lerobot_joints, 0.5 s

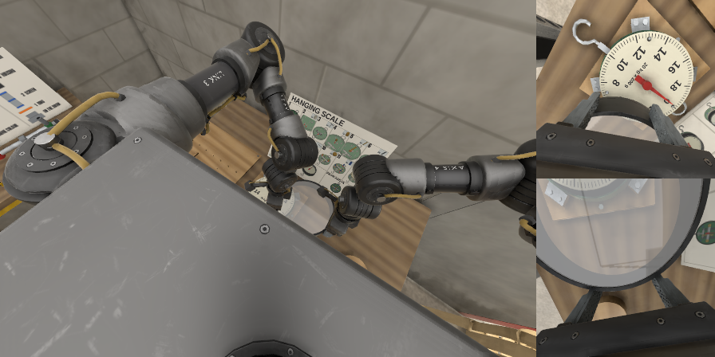R joints 85 3 -117 119 -69 -17 112, 342 -64 112, 0 -1 -100, 100 3 0, 80. L joints 85 10 -123 133 -67 -26 141, 300 137 111, 0 1 -100, 93 37 0, 81. Torso joints 898. Base. Head 34 63. Camera 102 36 725, 37 26 -89, 56 -83 0
{"right_j1.pos": 84.7, "right_j2.pos": 2.9, "right_j3.pos": -116.8, "right_j4.pos": 118.9, "right_j5.pos": -68.8, "right_j6.pos": -17.4, "right_j7.pos": 112.5, "right_grip.pos": 73, "left_j1.pos": 84.9, "left_j2.pos": 10.0, "left_j3.pos": -123.2, "left_j4.pos": 132.7, "left_j5.pos": -67.3, "left_j6.pos": -26.1, "left_j7.pos": 140.7, "left_grip.pos": 73, "t1.pos": 897.7, "forward.pos": 0.0, "left.pos": 0.0, "turn_left.pos": 0.0, "pan.pos": 34.3, "tilt.pos": 63.1}

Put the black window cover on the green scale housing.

{"right_j1.pos": 84.7, "right_j2.pos": 2.9, "right_j3.pos": -116.5, "right_j4.pos": 118.8, "right_j5.pos": -68.4, "right_j6.pos": -17.3, "right_j7.pos": 112.4, "right_grip.pos": 73, "left_j1.pos": 84.9, "left_j2.pos": 9.5, "left_j3.pos": -123.0, "left_j4.pos": 132.7, "left_j5.pos": -67.3, "left_j6.pos": -26.4, "left_j7.pos": 140.9, "left_grip.pos": 73, "t1.pos": 897.8, "forward.pos": -4.0, "left.pos": -0.1, "turn_left.pos": 1.7, "pan.pos": 34.3, "tilt.pos": 63.0}
